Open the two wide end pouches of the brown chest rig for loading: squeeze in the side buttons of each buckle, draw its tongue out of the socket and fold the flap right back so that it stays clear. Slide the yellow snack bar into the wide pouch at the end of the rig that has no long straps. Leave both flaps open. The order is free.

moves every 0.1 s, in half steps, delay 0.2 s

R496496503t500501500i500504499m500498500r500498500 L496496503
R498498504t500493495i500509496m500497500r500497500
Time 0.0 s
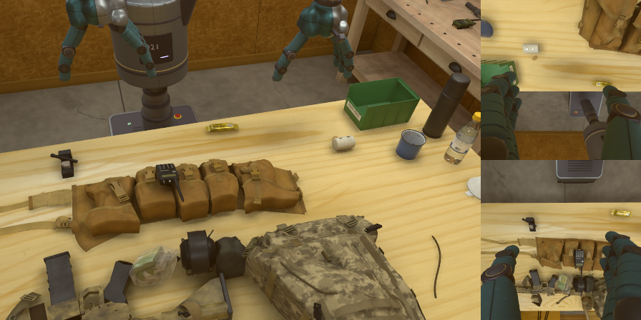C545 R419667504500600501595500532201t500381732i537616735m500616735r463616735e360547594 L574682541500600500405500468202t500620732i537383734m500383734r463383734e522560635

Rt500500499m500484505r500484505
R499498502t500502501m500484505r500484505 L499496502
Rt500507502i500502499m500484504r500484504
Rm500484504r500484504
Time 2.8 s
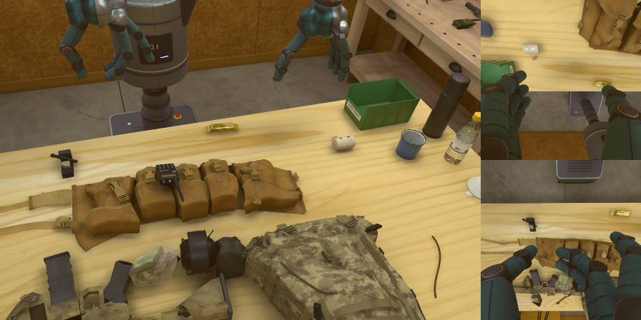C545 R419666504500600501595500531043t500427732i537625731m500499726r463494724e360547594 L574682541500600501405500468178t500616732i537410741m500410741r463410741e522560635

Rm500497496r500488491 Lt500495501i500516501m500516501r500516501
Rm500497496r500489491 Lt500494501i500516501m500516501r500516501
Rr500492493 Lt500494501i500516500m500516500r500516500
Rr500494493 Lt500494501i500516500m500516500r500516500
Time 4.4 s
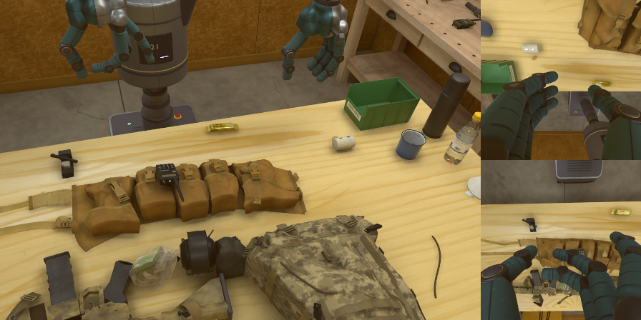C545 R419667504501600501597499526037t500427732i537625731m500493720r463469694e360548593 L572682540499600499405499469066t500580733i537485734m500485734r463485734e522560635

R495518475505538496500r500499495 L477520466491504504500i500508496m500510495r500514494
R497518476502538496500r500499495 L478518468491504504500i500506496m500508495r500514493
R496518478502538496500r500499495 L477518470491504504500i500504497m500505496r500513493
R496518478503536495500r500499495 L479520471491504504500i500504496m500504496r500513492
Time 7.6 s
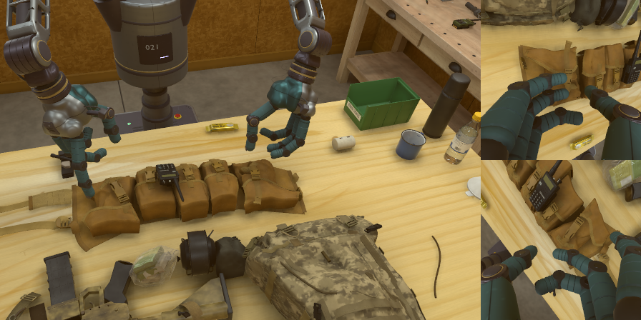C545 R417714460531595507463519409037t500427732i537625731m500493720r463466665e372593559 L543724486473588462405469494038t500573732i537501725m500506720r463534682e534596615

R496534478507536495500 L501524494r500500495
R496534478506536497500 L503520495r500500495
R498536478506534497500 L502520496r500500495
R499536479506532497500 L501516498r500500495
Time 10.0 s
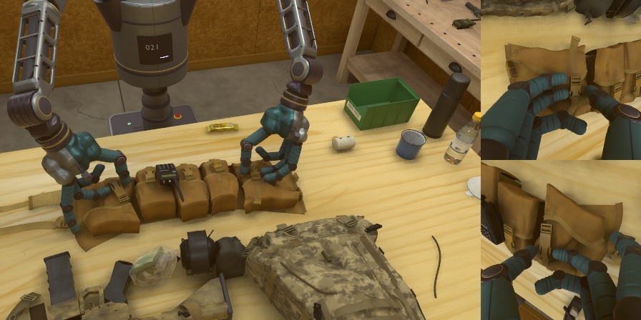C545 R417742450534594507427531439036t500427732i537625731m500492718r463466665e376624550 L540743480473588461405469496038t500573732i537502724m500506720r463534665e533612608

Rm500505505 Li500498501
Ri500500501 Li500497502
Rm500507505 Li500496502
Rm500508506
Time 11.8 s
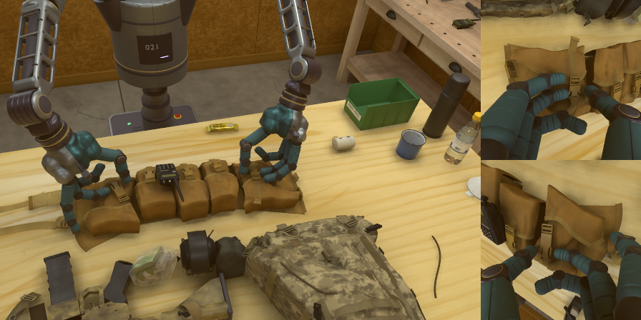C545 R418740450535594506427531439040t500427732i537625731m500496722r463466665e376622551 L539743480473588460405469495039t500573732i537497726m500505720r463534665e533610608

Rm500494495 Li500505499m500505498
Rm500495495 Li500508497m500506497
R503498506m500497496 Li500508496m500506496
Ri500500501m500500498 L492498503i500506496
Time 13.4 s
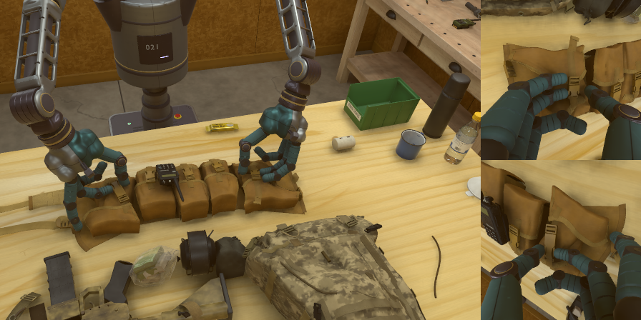C545 R419740451535594507428531439021t500446736i537625731m500495722r463466665e376621551 L539743480473588461405469495039t500573732i537502724m500505721r463534665e532611607

Li500499501m500507497
Li500498502m500507498
Lt500482500i500497503m500507499
Lt500483502i500496504m500506500
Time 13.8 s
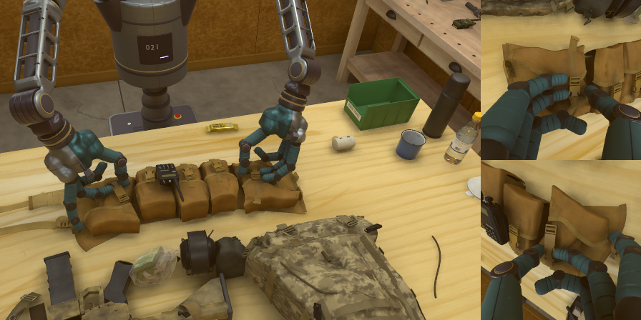C545 R419740451535593507428532439020t500446736i537625731m500495721r463466665e376622551 L539743480473588461405469495038t500573732i537502724m500506719r463534665e532611607

Lt500484502i500495504m500505499
Lt500485502i500495503m500504498
Lt500485502m500504496
Lt500483501i500496500m500502497
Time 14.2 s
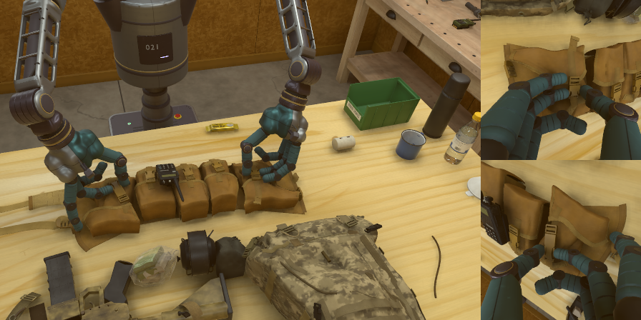C545 R419740451535593507428532439020t500446736i537625731m500495721r463466665e376622551 L539743480473588461405469495024t500559733i537501726m500507722r463534665e533611608

Lt500481499i500499498m500502497
Li500500497m500504496
hold
hold
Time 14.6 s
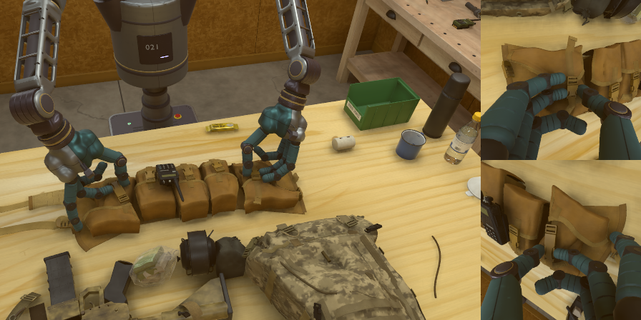C545 R419740451535593507428532439020t500446736i537625731m500495721r463466665e376622551 L538743480473588461405469496021t500551736i537498725m500502722r463534665e532611608

hold
Lt500478497i500508496m500508497
Lt500477496m500510497
hold
Li500505498m500511496
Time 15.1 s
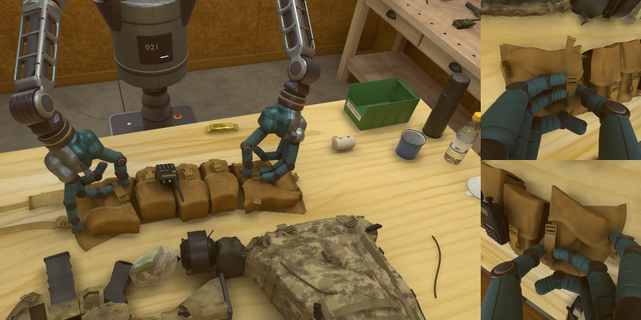C545 R419740451535593507428532439020t500446736i537625731m500495721r463466665e376622551 L537742480472588461405468496020t500549736i537502722m500501722r463534665e532611608

Li500508496m500512494
Li500511495m500513493
Li500512493m500513492
hold
Li500504497m500507496
Li500505496m500511495
Li500507495m500512494
Li500509494m500512493
Li500511493m500513492
Rt500523497i500495501m500498498 Li500512492
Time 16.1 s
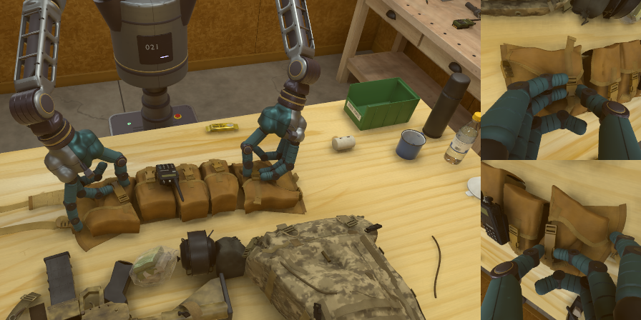C545 R419740451535593507428532439020t500446736i537625731m500495721r463466665e376622551 L538742480472588461405468496020t500550736i537504721m500502722r463534665e532611608

Ri500494502m500496497
Ri500494502m500495496
Rt500521496i500493502m500490494
Ri500492502m500488493
Rm500489494
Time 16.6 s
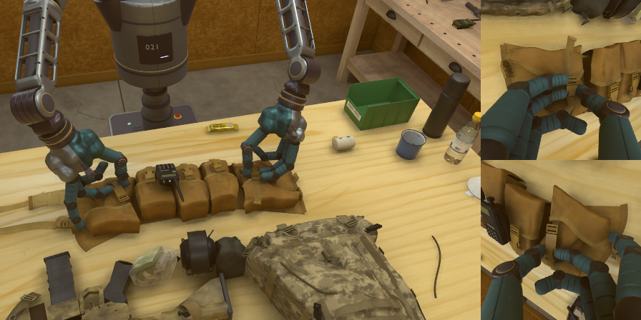C545 R420740451535593507428532439020t500450736i537622732m500498721r463466665e376621551 L538743480472588461405468496020t500550736i537504721m500502722r463534665e532611607

hold
hold
hold
hold
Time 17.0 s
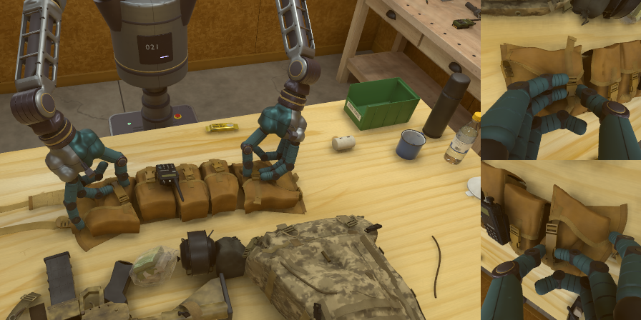C545 R420740451535593507428532439019t500449736i537621732m500497721r463466665e376621551 L538743480472588461405468496020t500550736i537504721m500502722r463534665e532611607

R494502499498500504500 L504502502497500496500
R494502499497502505500 L504502502495498497500
R494502499496502507500 L505502503492498498500i500502499m500505498
R494502499495502506500 L505502503492498498500i500504499m500509497
R492502498494502508500 L505502503495498497500i500506498m500510496
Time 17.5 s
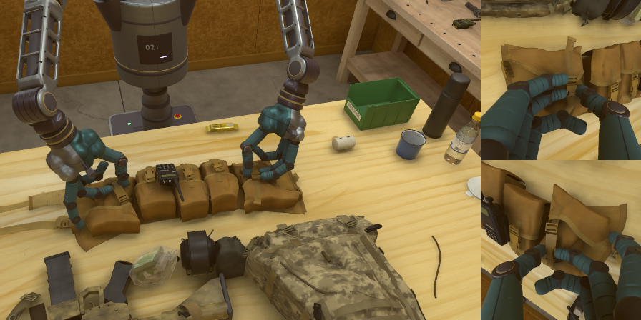C545 R420740451534594506427530439019t500450736i537620732m500498721r463466665e377620551 L538742480473587459405468496020t500550736i537505721m500502722r463534665e533610608

R492502498495502509500 L504502500495498497500i500508497m500511495
R492502498495502509500 L504504500494496499500i500510495m500512493
R492504498494502508500 L504502500494496499500i500511493m500513492
L504502500i500511492
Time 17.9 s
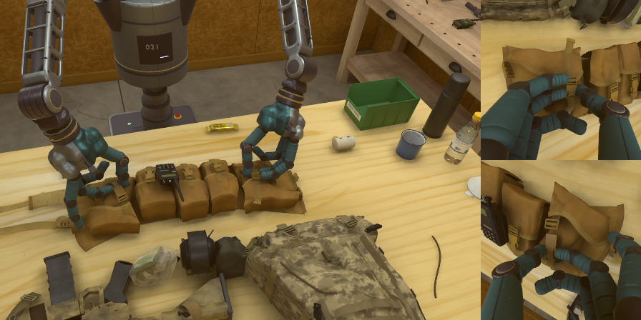C545 R420739451530595504426526438019t500450736i537620732m500498722r463466665e378616552 L538742480474585454405469496020t500550736i537504722m500501723r463534665e536608611

hold
hold
Li500501499m500507497
R490504497498502504500 Li500496504m500510495
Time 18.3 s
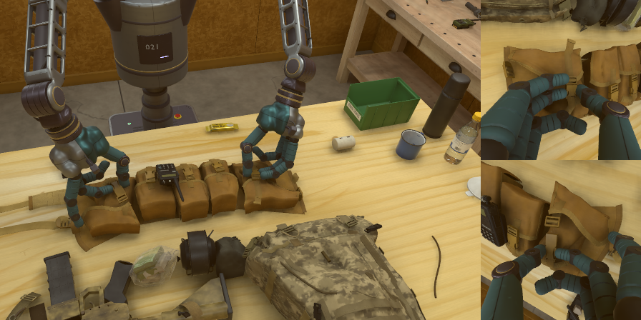C545 R420739451529596502426524438019t500450736i537620732m500498722r463466665e379613553 L538743480474584452405468496020t500550737i537506721m500502722r463534665e537607613

Li500495505m500511495
Lm500512494
Li500499501m500512493
Li500501498m500513492
Li500502498
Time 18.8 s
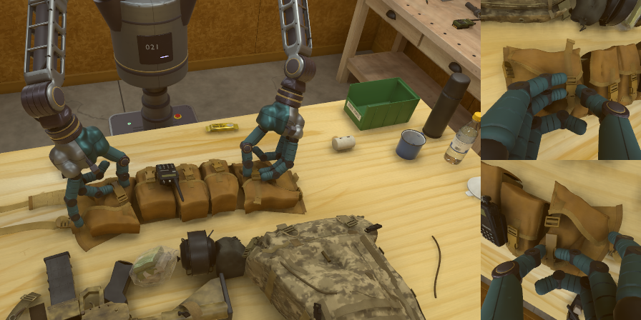C545 R420739451529596503426524438019t500450736i537620732m500498722r463466665e379614552 L537743480474584452405469496020t500549736i537502724m500501722r463534665e537607613

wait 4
L505502498505500498500
L505502498514504498500
L504502497519504499500
L504502497519504499500
L504502497519504499500
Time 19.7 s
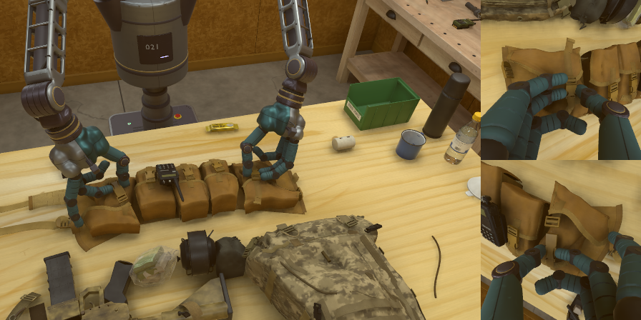C545 R420739451529596503425524438020t500450736i537620732m500498722r463466665e379614553 L537742480472586458405468497020t500549736i537503723m500501722r463534665e533611608

L503502499517504498500m500510496
L504502502511502497500
hold
R492504498 Li500499502m500511494
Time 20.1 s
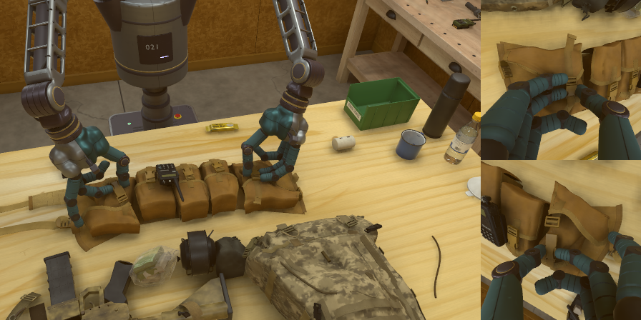C545 R420739451529596503425524438020t500450736i537620732m500498722r463466665e379613553 L537742480470590469405468496020t500549736i537503722m500501722r463534665e528617603

Lm500512493
Li500509494
Li500512492m500513492
Li500512492
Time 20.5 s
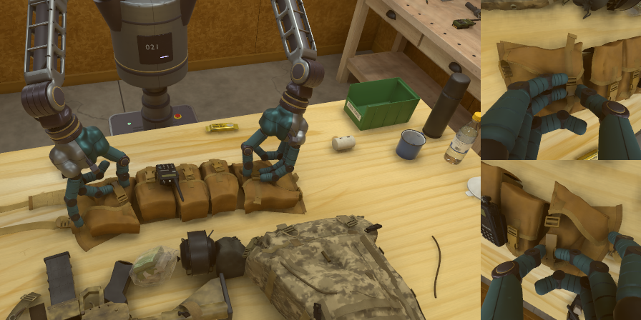C545 R420739451529596503425524438020t500450736i537620732m500498722r463466665e379614553 L537742480471591470405468496020t500549736i537503723m500501723r463534665e528617602

Li500512492
Li500512492
hold
hold
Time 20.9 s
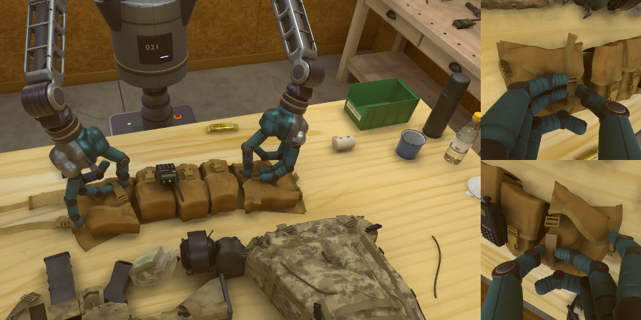C545 R420739451529596503425524438020t500450736i537620732m500498722r463466665e379613553 L538742480471591470405468495020t500549736i537504721m500502722r463534665e527617602

hold
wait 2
L501504503497500496500
L501504503493498496500
L503502504490498497500
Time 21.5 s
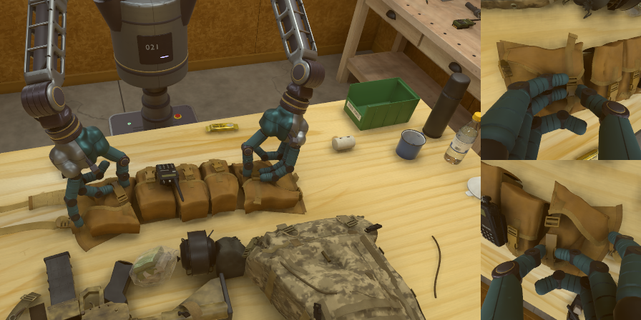C545 R420739451529596503425524438020t500450736i537620732m500498722r463466665e379613553 L538742479471591470405468495020t500549736i537505721m500502722r463534665e527617602

L503502504490498497500
L503502504490498497500
L503502504488496496500e521494516
R490504497 L503502504488496496500i500507494m500506498
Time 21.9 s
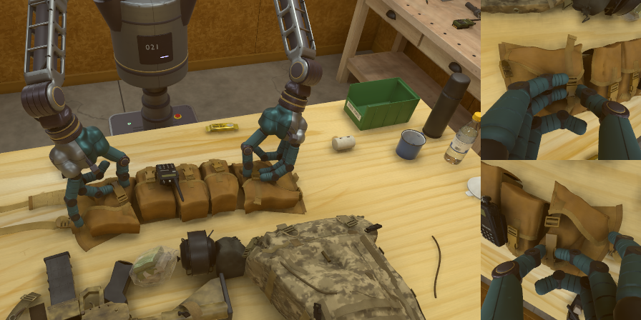C545 R420739451529596503425524438020t500450736i537620732m500498722r463466665e379614553 L537743479472589464405468496019t500549736i537504721m500501722r463534665e530613605

L503502504488496496500i500510493m500509497
L502502501492498498500i500512492
Li500512492
Lm500510496
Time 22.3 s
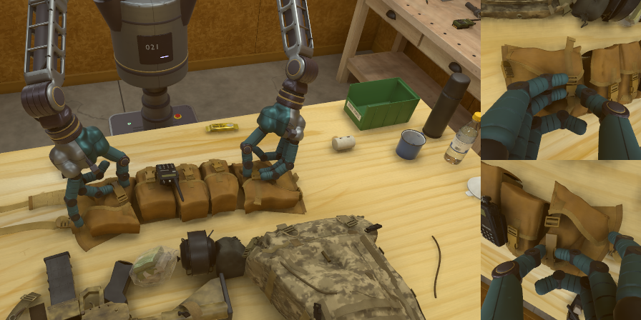C545 R420739451529596503425524438020t500450736i537620732m500498722r463466665e379614552 L537743480474586457405469496020t500549736i537504721m500501722r463534665e534609610

Li500512492
Rt500487499i500501500m500493497
Rt500478500i500500499m500490496
Rt500474500i500501500m500490495 L502502501
Rt500473499m500490495
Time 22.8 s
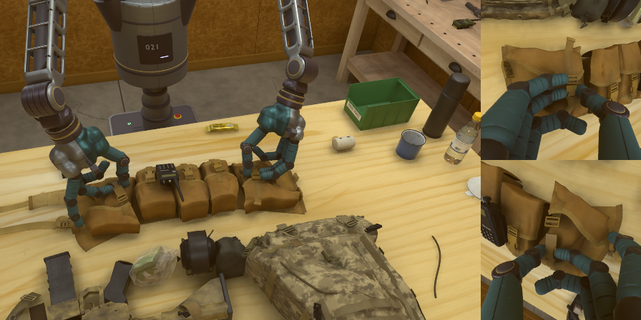C545 R420739451529596502425524438021t500448736i537619732m500498722r463466665e379614553 L537743480473586456405468496020t500549736i537504721m500501722r463534665e535609610

Rt500480497i500500501
Rt500492498i500499500m500495497
Rt500501499m500500499
Rt500505500m500504501
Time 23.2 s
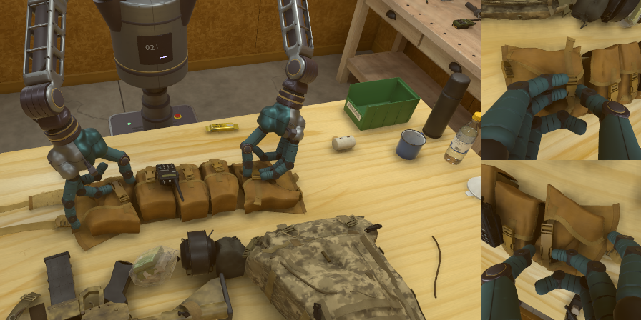C545 R418740450528596502425523438044t500417735i537620732m500489718r463466665e379613553 L537743480473586456405468496020t500549736i537504721m500501722r463534665e536609611

Rm500508503
Rm500509504
Rm500508504
Rm500505504
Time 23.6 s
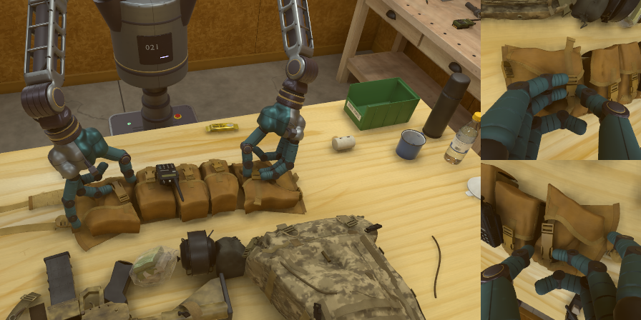C545 R418740451528596502425523438045t500419734i537619732m500493719r463466665e380613553 L537743480473586456405468496020t500549736i537504721m500501722r463534665e536609611

Rm500500503
Rm500496501 Lt500510499i500509494m500507497
R501500503m500493499 Lt500522500i500512492m500511494
Rm500491497 Lt500525501i500512492m500512494
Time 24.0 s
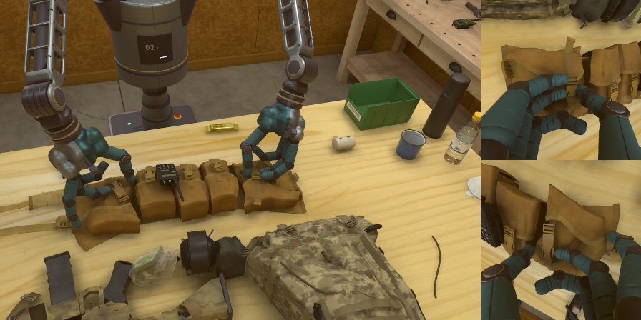C545 R418740451528596501425523438049t500420734i537619732m500498722r463466665e380613553 L537743480473586456405468496020t500549736i537504721m500501722r463534665e535609611

Rm500491495 Lt500527500i500511492m500511494
Rm500494495 Lt500521498i500507494m500508496
Rm500497496 Lt500512497i500502497m500503499
Rm500502498 Lt500503498i500495501m500497503
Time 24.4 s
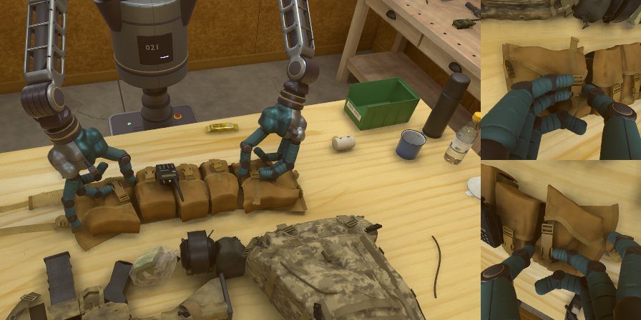C545 R418740450528596501425523438043t500420734i537619732m500491720r463466665e379613553 L539743479474586456405469496034t500573737i537515713m500510718r463534665e536609611

Rm500505500
Rm500508502 L494498503t500497500i500494505m500495503
Rm500507504 Lt500498499m500495502
Rm500504504 Li500498502m500496501
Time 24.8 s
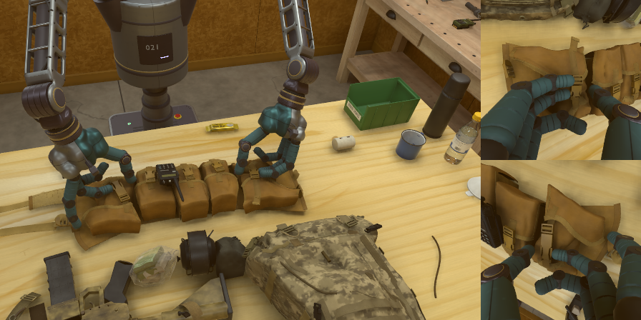C545 R419740451528596502425523438044t500420734i537619732m500493718r463466665e380613553 L539743479474586456405469496047t500583735i537514712m500508719r463534665e536609611

Rt500502500m500498502
Rm500494500 Lm500501500
Rm500493500 L495498502i500494505m500505498
Rm500492499 Li500493506m500508497
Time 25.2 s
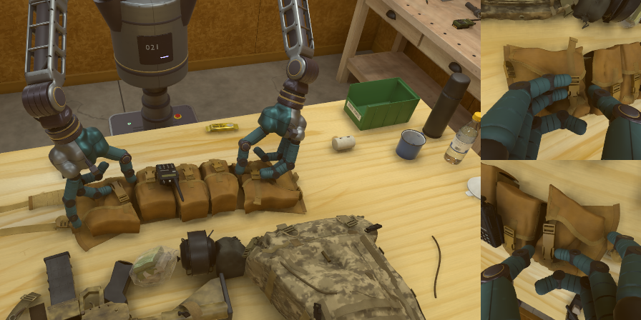C545 R419740451528596501425523438048t500420734i537619732m500497721r463466665e380613553 L539743480474586456405469496050t500581734i537510716m500503721r463534665e536609611

Rm500493498 Li500492506m500509497
Rm500495497 Li500495504m500509497
R503500506m500499497 Li500498502m500508497
Rm500504499 L492498503i500500502m500506497
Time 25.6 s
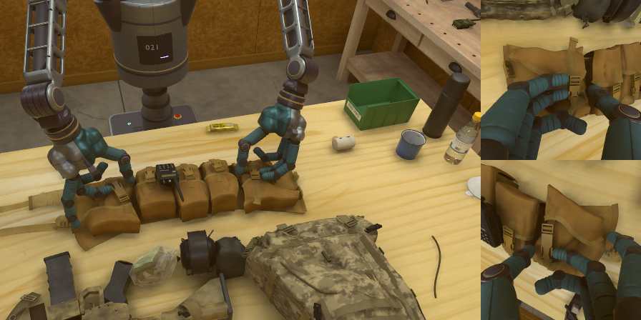C545 R418740450528596501425523438041t500422734i537619732m500491721r463466665e379613553 L539743479474586456405469496046t500581734i537503721m500507720r463534665e536609611

Rm500506500 Li500500503m500504497
Rm500507500 Li500501502m500502497
Rm500505501 Li500500502m500500497
Rm500502501 Li500499501m500499497
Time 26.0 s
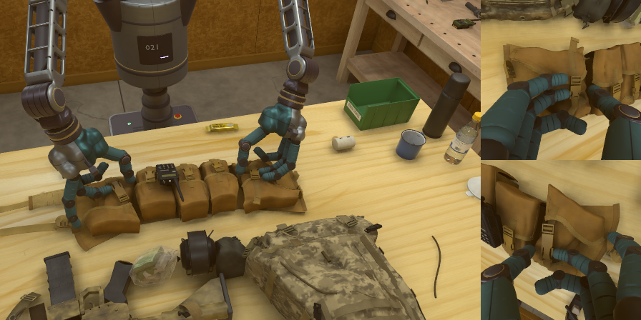C545 R419740451528596502425523438044t500422734i537619732m500494719r463466665e380613553 L539743480474586456405469496045t500581734i537503723m500508720r463534665e536609611

Rm500497501 Li500497501m500500498
Rm500493500 L495498502
hold
R499496502m500493500
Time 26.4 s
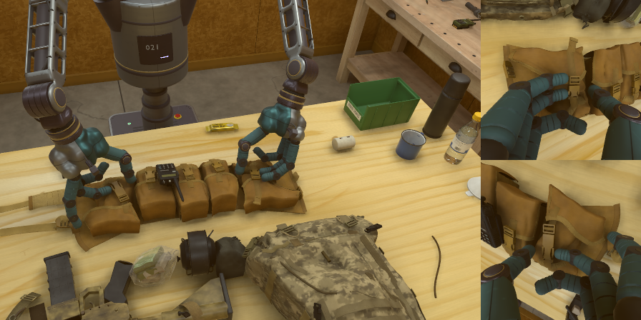C545 R419740451528596501425523438047t500422734i537619732m500497720r463466665e380613553 L538743480474586456405469496049t500581734i537504724m500504719r463534665e536609611

R497486501501502498500m500494500 L499494502i500499499m500504501
R491476500499504497500m500496499 L504490502m500507500
R487472500498508490500m500498497 L507484504
R483472502499512484500m500503499 L508480506m500507499
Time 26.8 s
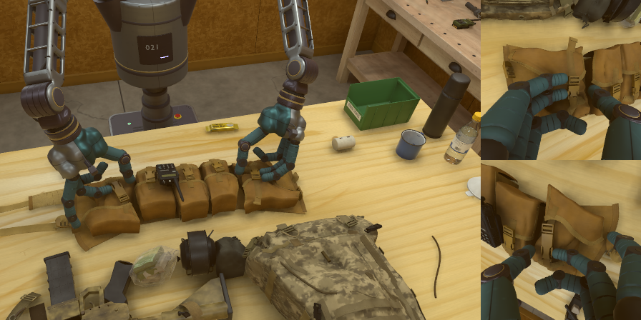C545 R418739450528596502424523439041t500422734i537619732m500491721r463466665e378612553 L539743479474586456405469496049t500581734i537502723m500504720r463534665e536609611

R478478507499518477500t500504499m500504500 L509476509503500499500m500505498
R480478508498520474500t500506498m500504501 L508472511504502500500m500502498
R480480508499522472500t500506498 L508468511504502500500t500499500m500498499
R483478507499522472500t500505498 L511468513504502500500t500494499i500500501m500496500
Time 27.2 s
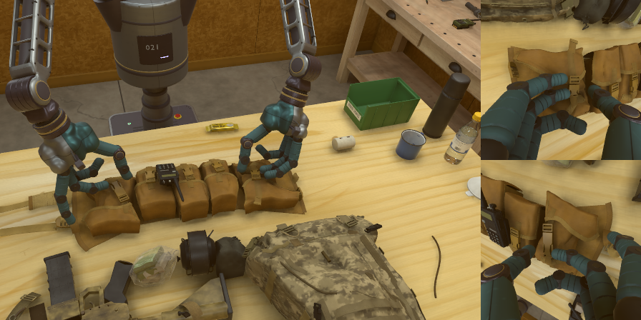C545 R416735450537593498422530445041t500422734i537619732m500492719r463466665e371606554 L540740480474586457405469496043t500581734i537502722m500510720r463534665e536607612

R482480509499522472500t500503499 L510470512504500500500t500492499i500500502m500496501
R484480510498520474500 L508472511t500491499
R486484509499514479500 L504478509503502499500i500500501
R490488506498510486500 L503486506t500496499
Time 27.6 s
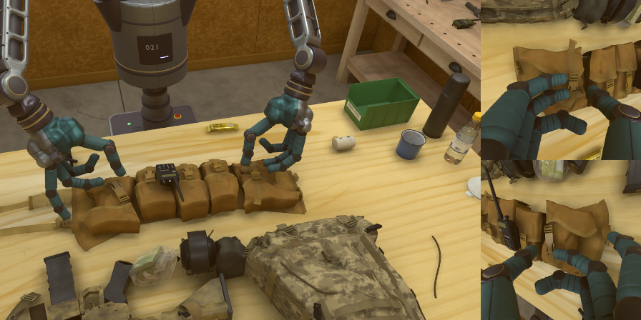C545 R414731451553584490421544457036t500429732i537620732m500493720r463466665e357600557 L543735482473588460405469495041t500577733i537502723m500508719r463534665e535604612

R496494503 L501492503
R499496502500502496500 Lt500498499
Lt500499500
hold
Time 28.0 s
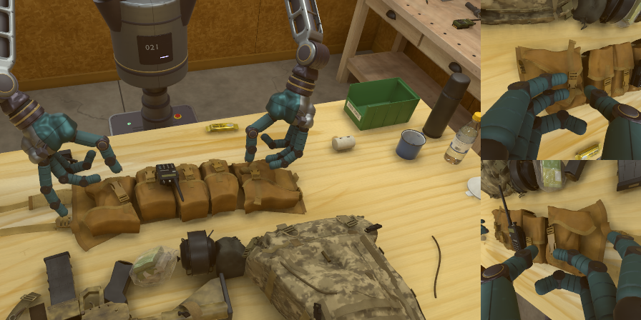C545 R412729451560578484423552463035t500430732i537620732m500493720r463466665e349598559 L543732484473588461405469496035t500571732i537502724m500507720r463534665e535603613

L499496502
hold
hold
R503496504
hold
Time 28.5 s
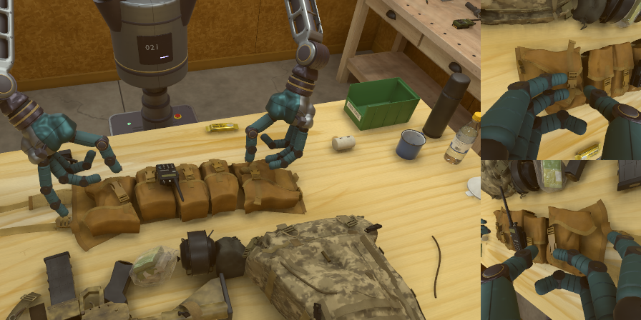C545 R412729451561578484423553463035t500430732i537620732m500493720r463466665e348598559 L543732483473588461405469496035t500570732i537502724m500507720r463534665e535603612

hold
hold
Li500499501m500499501r500499501
Lt500507502i500484508m500483510r500489526
Lt500522504i500457515m500452520r500439567
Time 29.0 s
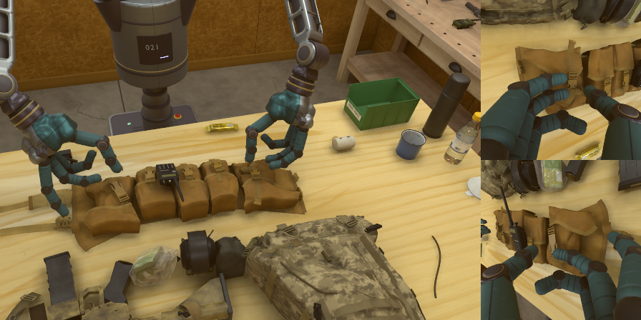C545 R412729451561578484423553463035t500430732i537620732m500493720r463466665e348598559 L543732483473588461405469496035t500570732i537502725m500507720r463534665e535603613

Lt500535503i500415516m500411520r500350564
Lt500541499i500402504m500398507r500316516
Lt500527498i500426496
Lt500515497i500459491m500457491
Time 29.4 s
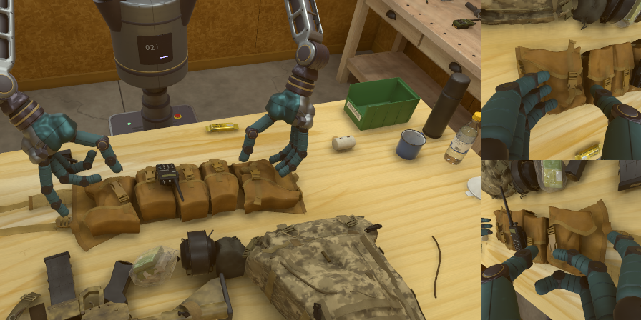C545 R412729451561578484423553463035t500430732i537620732m500493720r463466665e348598559 L543732483474588461405470496122t500595736i537443743m500445743r463443741e535603612

Lt500507498i500484495r500482485
Lt500506498r500494494
Lt500506498i500497499r500494495
Ri500492502 Lr500496496
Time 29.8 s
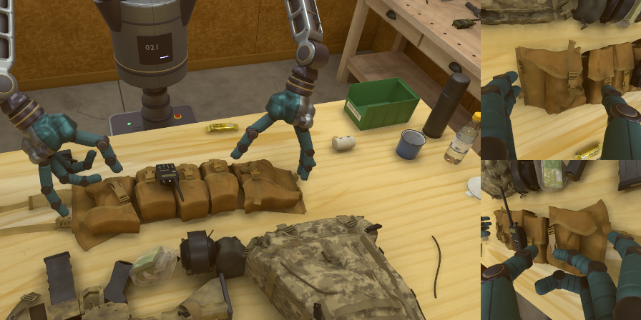C545 R412729451561578484423553463035t500430732i537620732m500493720r463466665e348598559 L543732483474588461405470496202t500616733i537385735m500385735r463341711e535603613

Ri500485505 Lt500500499
Ri500485505 Lt500499500r500495495
Ri500488503 Lr500494494
Ri500492501 Lr500494494
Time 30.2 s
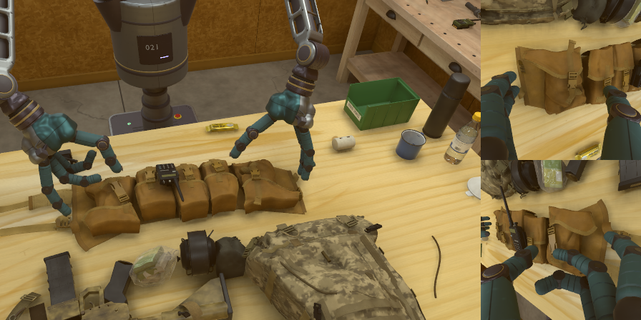C545 R412729451561578484423553463035t500430732i537610735m500493720r463466665e348598559 L543732483473588461405469496202t500620732i537384735m500384735r463343713e535603613

Ri500494500 Lr500494494
Ri500494500 Lr500493494
Ri500494500 Lr500493494
Ri500494500
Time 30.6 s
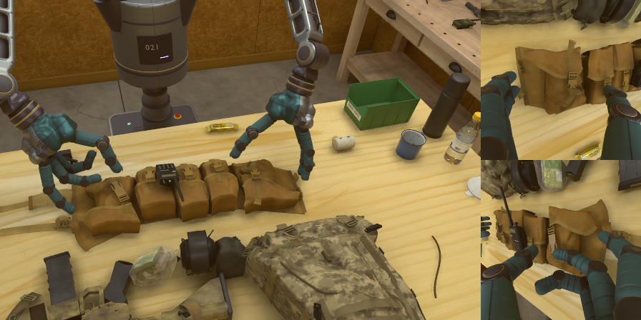C545 R412729451561578484423553463035t500430732i537599737m500493720r463466665e348598559 L543732483473588461405469496202t500620732i537384735m500384735r463343713e535603613

Ri500494500 Lr500497497
Ri500494500
Ri500495500
Ri500495499
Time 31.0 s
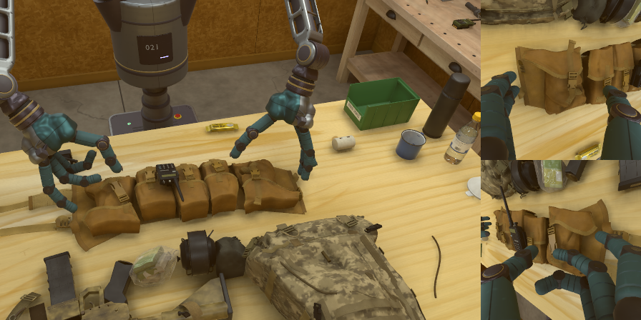C545 R412729451561578484423553463035t500430732i537591737m500493720r463466665e348598559 L543732483473588461405469496202t500620732i537384735m500384735r463337707e535603613

Ri500495499
Ri500495499
Ri500495499
Ri500495499
Ri500495499
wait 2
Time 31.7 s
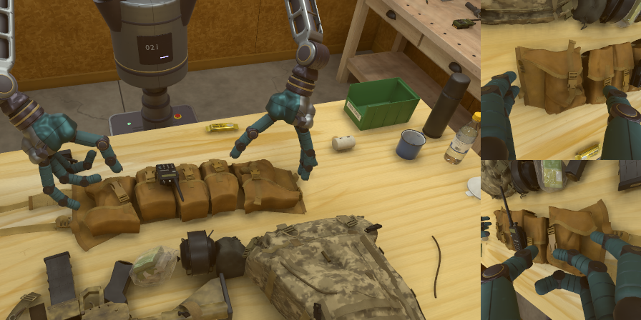C545 R412729451561578484423553463035t500430732i537580735m500493720r463466665e348598559 L543732483473588461405469496202t500620732i537384735m500384735r463336707e535603613

R498498504 L498494504499498502500t500499500m500501500
R496504507501496494500 L493484501495494502500t500493500i500506500m500506500
R495512513503494486500 L489474499487492502500t500488500i500512500m500512500
R492518516504494484500 L484468496483490502500t500488500i500512500m500512500
R493518514504494484500 L484468496482488504500t500490500i500511500m500511500
